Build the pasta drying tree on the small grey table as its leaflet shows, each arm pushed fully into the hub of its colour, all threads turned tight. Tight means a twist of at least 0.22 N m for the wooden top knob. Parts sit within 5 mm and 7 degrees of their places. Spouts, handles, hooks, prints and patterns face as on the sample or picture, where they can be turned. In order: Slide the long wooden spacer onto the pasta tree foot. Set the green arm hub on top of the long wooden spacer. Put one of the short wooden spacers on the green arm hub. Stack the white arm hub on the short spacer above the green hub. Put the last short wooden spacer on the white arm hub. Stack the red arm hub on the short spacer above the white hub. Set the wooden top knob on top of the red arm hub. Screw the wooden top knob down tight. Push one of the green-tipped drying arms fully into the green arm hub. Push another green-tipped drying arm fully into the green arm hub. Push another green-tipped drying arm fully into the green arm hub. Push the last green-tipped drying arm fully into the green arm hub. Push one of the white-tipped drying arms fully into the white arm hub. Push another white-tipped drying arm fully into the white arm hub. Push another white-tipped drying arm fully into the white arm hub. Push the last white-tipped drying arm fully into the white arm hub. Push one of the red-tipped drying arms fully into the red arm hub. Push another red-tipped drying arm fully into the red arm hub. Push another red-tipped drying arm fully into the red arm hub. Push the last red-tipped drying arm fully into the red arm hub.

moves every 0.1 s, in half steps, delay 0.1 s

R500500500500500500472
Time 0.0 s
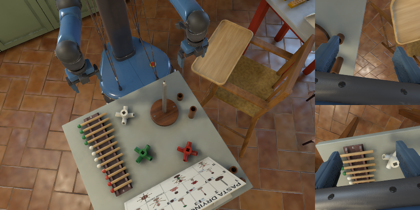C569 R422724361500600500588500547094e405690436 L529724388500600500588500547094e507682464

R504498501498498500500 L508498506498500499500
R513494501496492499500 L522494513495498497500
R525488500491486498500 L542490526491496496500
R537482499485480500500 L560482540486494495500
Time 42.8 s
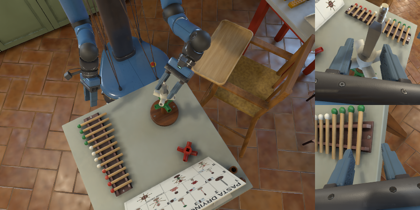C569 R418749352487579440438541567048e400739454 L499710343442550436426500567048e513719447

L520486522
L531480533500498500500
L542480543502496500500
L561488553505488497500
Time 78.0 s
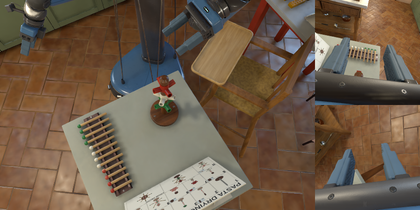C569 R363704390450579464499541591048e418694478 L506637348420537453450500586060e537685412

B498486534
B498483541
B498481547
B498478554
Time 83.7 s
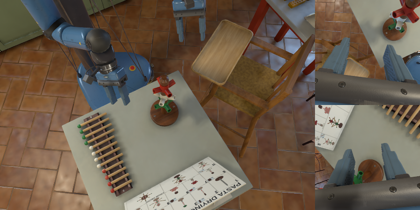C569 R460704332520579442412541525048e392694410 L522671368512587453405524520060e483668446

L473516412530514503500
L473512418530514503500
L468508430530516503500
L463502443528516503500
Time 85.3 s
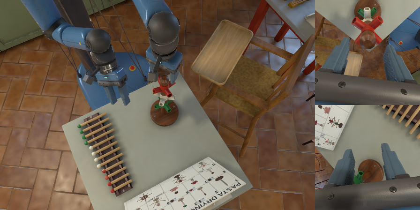C569 R460704332520579442412541525048e392694410 L500678344500600500415500553060e476635419

L500536502500500502500
L500540500
L500534500
L500522500498500500478
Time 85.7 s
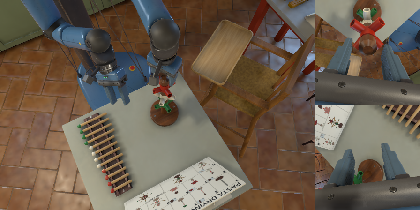C569 R460704332520579442412541525048e392694410 L500686345499600500415499553048e476637420

L500510500
L500504500
hold
hold
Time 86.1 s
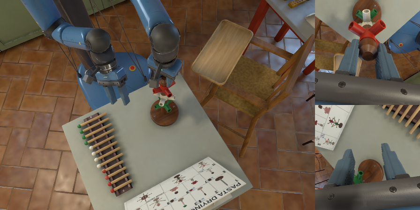C569 R460704332520579442412541525048e392694410 L500688345499600500415499553031e476638420

L500504500500500498493
L500506500500508498504
L500506500500544500500
L500506500500584500500
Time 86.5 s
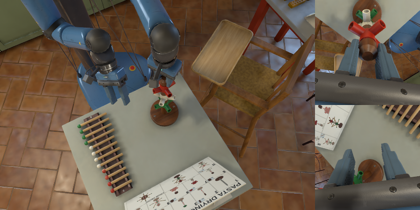C569 R460704332520579442412541525048e392694410 L500688345499600500419500558031e476638420

L500506500500602498500
L500506500500606498500
L500506500500606500500
L500506500500606500500
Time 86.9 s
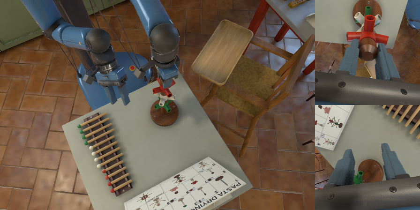C569 R460704332520579442412541525048e392694410 L500688344500600500481500598031e476637420

L500506500500608500500
L500506500500608500500
L500506500500606500500
L500506502500606500500
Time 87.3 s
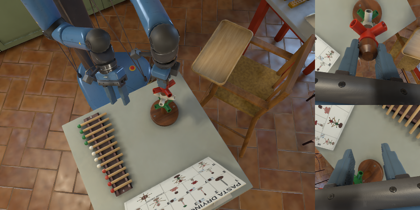C569 R460704332520579442412541525048e392694410 L500688344500600500557500582031e476637420

L500506502500606500500
L500506502500606500500
L500506502500606502500
L500506502500606502500
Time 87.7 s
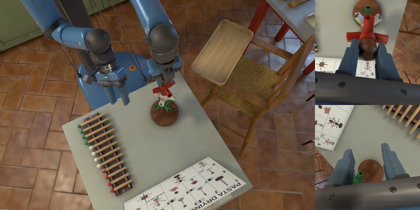C569 R460704332520579442412541525048e392694410 L500688344500600500599500516031e476637420

L500504502500608500500
L500504502500608502500
L502504501500606502500
L502504501500606500500
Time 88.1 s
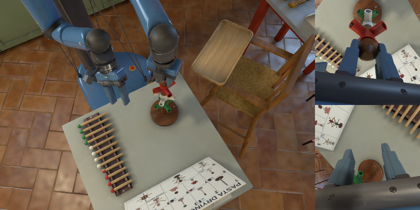C569 R460704332520579442412541525048e392694410 L500688344500600500580500440031e476638420

L502504501500606500500
L502504501500606502500
L502504501500606500500
L502504501500606500500
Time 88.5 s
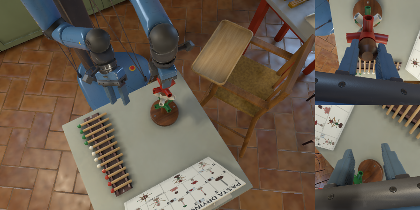C569 R460704332520579442412541525048e392694410 L500688344500600500513500401031e476638420

L502504501500606500500
L502504501500606500500
L502504500500606500500
L502504500500600500510
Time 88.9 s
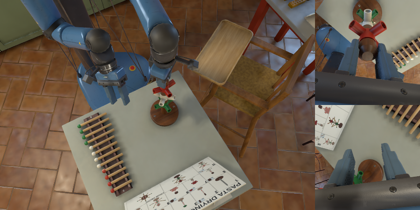C569 R460704332520579442412541525048e392694410 L500688345500600500438500421031e476638420

L502504500500560500509
L502504500500512500500
L502502500500456500500
L500500500500412500500
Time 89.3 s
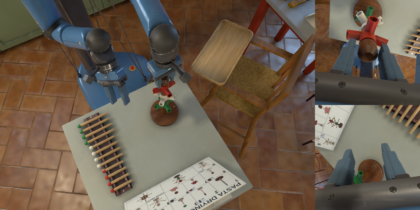C569 R460705332520579442412541525048e392694410 L500689344500600500418500443040e476638420

L498498500500394500500
L499498502500390500500
L500498502500390500500
L500500500502390500500
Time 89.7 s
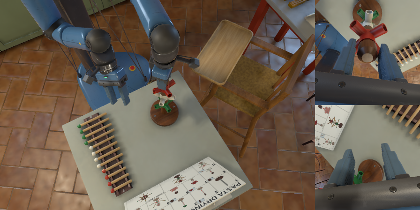C569 R460704332520579442412541525048e392694410 L500689345500600500484499401040e476638420

L500500498502390500500
L500500500500392500500
L500500500500392500500
L500498502500390500500
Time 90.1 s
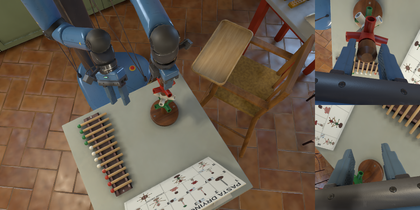C569 R460705332520579442412541525048e392694410 L500689344500600500562500421040e476638420

L498498500500390500500
L498500500500390500500
L500500500500390500500
L500500500500392500500
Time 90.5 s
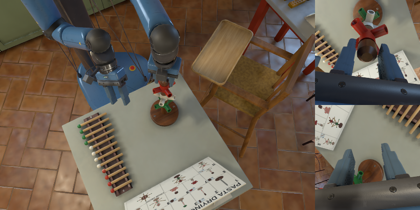C569 R460704332520579442412541525048e392694410 L500689344500600500600500494040e476638420

L500500500500392500500
L500500502500390500500
L500500502500390500500
L500500500500390500500
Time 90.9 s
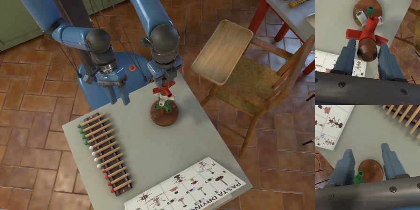C569 R460704332520579442412541525048e392694410 L500689344500600499572500570040e476638421

L500498500500390500500
L498498500500390500500
L498500500500392500500
L500500500500392500500
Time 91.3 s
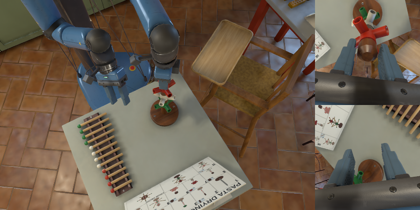C569 R460704332520579442412541525048e392694410 L500689344500600500496500600040e476638420

L500500500500390500500
L500500500500390500500
L500498500500390500500
L500498500500390500483
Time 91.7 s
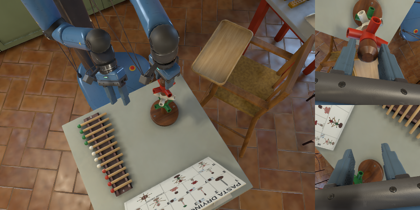C569 R460704332520579442412541525048e392694410 L500689344500600500423500564040e476638420

L500500502500392500500
L500500502500400500500
L500500500500436500500
hold
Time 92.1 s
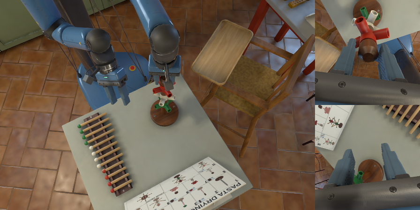C569 R460704332520579442412541525048e392694410 L500689345500600500400500494040e476638420

hold
L500498500500500500500
hold
hold
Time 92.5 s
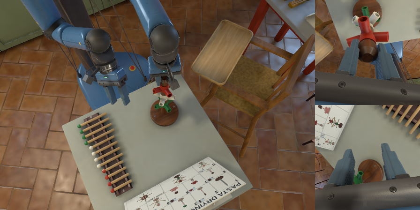C569 R460704332520579442412541525048e392694410 L500689344499600500401499490031e476638420

L500498500500546500500
L500498500500592500490
L500498500500608500500
L502498501498610500500
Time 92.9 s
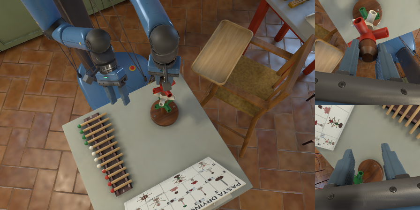C569 R460704332520579442412541525048e392694410 L500689344500600500406500534031e476638420

L502498501498610500500
L502498501500610500500
L502498500500610500500
L502498500500610500500
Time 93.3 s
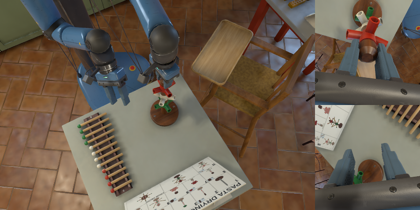C569 R460704332520579442412541525048e392694410 L500689344500600500462500593031e476638420

L502498500500610500500
L502498500500604500500
L502498500500578500500
L502498500500552500500
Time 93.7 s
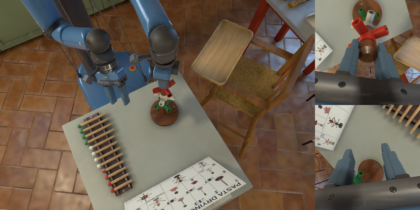C569 R460704332520579442412541525048e392694410 L500689344500600500539500592031e476638420

L502498500500540500500
L502498500500536500500
L502498500500536500500
L502498500500542500500
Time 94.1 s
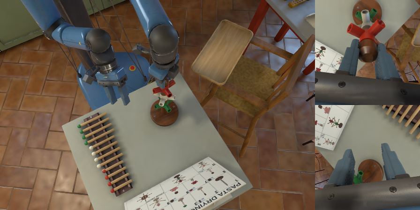C569 R460704332520579442412541525048e392694410 L500689344500600500565500576031e476638420

L502498500500566500500
L502496500500594500500
L502496500500608502500
L502496500500604502500
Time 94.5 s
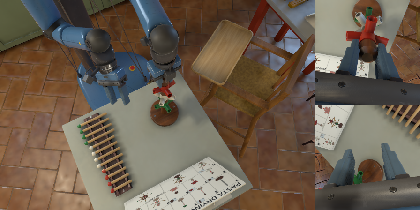C569 R460704332520579442412541525048e392694410 L500689344500600500596500528031e476638420

L502496500500578500500
L502496500500552500500
L502496500500538502500
L502496500500536500500
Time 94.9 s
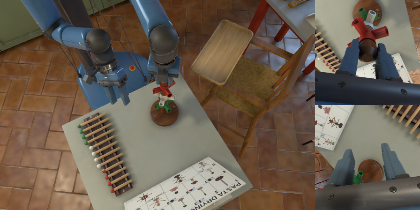C569 R460704332520579442412541525048e392694410 L500689344500600500597500474031e476638420

L502496500500536500500
L500496500500542502500
L500496500500566500500
L502496500500594500500
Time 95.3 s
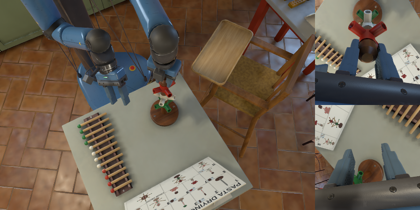C569 R460704332520579442412541525048e392694410 L500689344500600500583500445031e476638420

L502496500500608502500
L502496500500610500500
L500496500500610500500
L500496500500610500500
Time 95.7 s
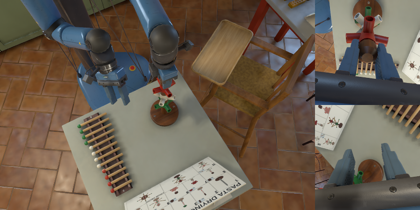C569 R460704332520579442412541525048e392694410 L500689344500600500518500402031e476638420

L500496500500610500500
L500496500500610500500
L500496500500610500500
L500496502500602500510
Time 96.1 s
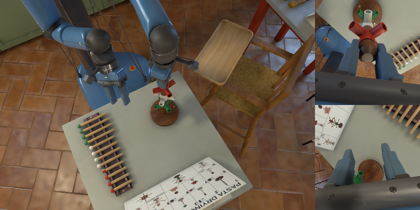C569 R460704332520579442412541525048e392694410 L500689344500600500439500421031e476638420

L502496501500562500500
L502496501500522500500
L500496500500502500500
hold
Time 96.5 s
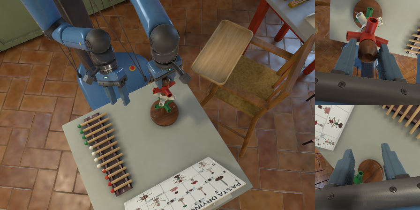C569 R460704332520579442412541525048e392694410 L500689344500600499413500450041e476638420

hold
L500500500500490500500
L500500502500452500500
L500500502500412500500
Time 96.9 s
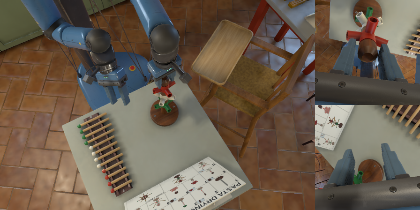C569 R460705332520579442412541525048e392694410 L500689344500600499418500443041e476638420

L499500502500394500500
L498500500500390500500
L500500500500390500500
L500498500500392500500
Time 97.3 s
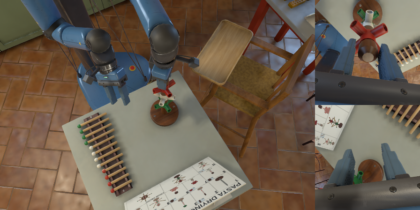C569 R460704332520579442412541525048e392694410 L500689345500600499484499401041e476638420

L500498500500390500500
L500500500500390500500
L500500500500390500500
L500500500500390502500
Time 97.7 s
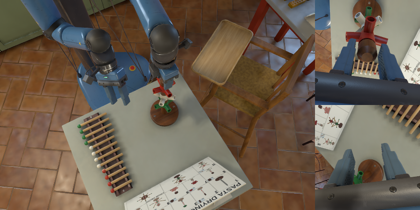C569 R460704332520579442412541525048e392694410 L500689344500600499562500422041e476638420

L500498500500392502500
L500498502500392500500
L498500500502390500500
L498500500502390500500
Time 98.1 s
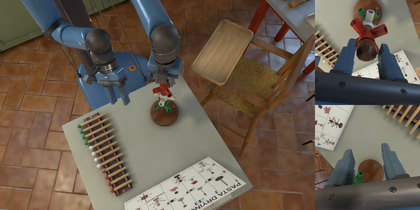C569 R460704332520579442412541525048e392694410 L500689344500600500600500504041e476638420

L500498500500392500500
L500500500500390500500
L500500502500390500500
L500498500500392500500
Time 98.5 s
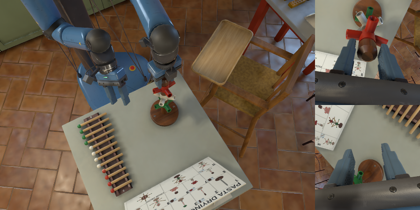C569 R460704332520579442412541525048e392694410 L500689344500600500572500570041e476638420

L500498500500392500500
L500498500500390500500
L500500500500390500500
L500500500500390500500
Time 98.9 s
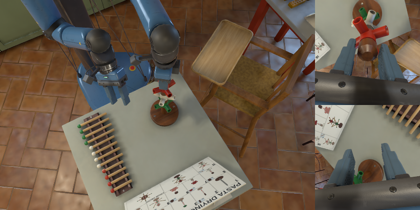C569 R460704332520579442412541525048e392694410 L500689344499600500497500600041e476637420

L500500500500390500500
L499500502500390500500
L499500502500392500500
L500500500502392500483
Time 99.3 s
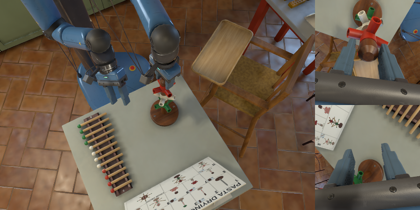C569 R460704332520579442412541525048e392694410 L500689345499600500424500565041e476638421

L500498500502390500500
L500498500500398498500
L500500500500438498500
L502500500500478500500
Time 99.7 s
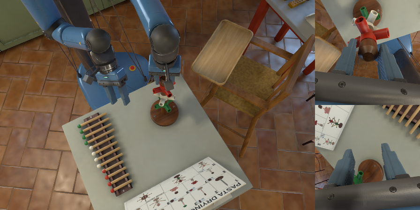C569 R460704332520579442412541525048e392694410 L500689344500600500400500492031e476638420

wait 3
L502500500500500500490
hold
hold
L502500500500546500500
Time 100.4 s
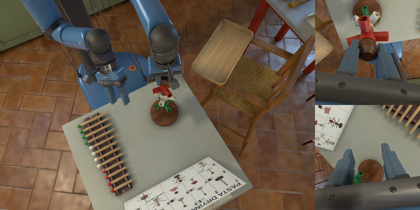C569 R460704332520579442412541525048e392694410 L500689344499600500401499490031e476638420

L502500500500594500500
L502500500500610500500
L502500500500612500500
L502500500498612500500
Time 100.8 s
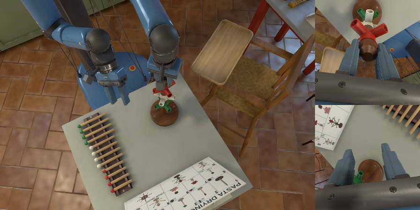C569 R460704332520579442412541525048e392694410 L500689344500600500415500552031e476637420

L502500500498612500500
L502500500500612500500
L500500500500610500500
L500500500500610500500
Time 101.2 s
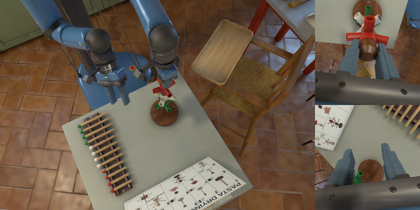C569 R460704332520579442412541525048e392694410 L500689344500600500482500598031e476638420

L500500500500610500500
L500500500500610500500
L500500500500610500500
L500500502500610502500
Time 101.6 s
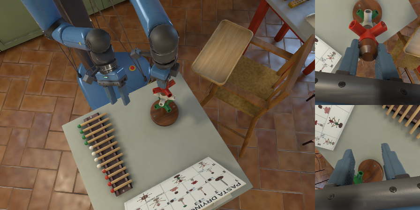C569 R460704332520579442412541525048e392694410 L500689344500600500562500579031e476638420

L500498502500610502500
L500498502500610500500
L500498502500610500500
L500498502500610502500
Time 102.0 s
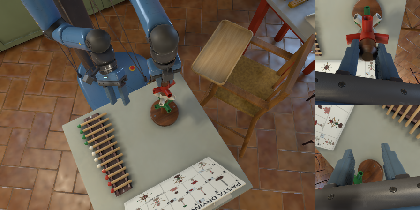C569 R460705332520579442412541525048e392694410 L500689344500600500600500507031e476639420

L500498502500604500500
L500498502500578500500
L502498501500552502500
L502498501500540502500
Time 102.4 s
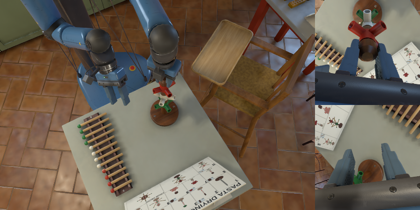C569 R460704332520579442412541525048e392694410 L500689344500600500582500443031e476639421

L502498501500536500500
L502498501500536500500
L502498501500540500500
L502498501500566500500
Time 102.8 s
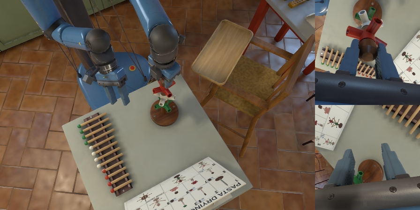C569 R460704332520579442412541525048e392694410 L500689344500600499563500422031e476639421

L502498501500594500500
L502498501500608500500
L502498501500610500500
L502498501500610500500
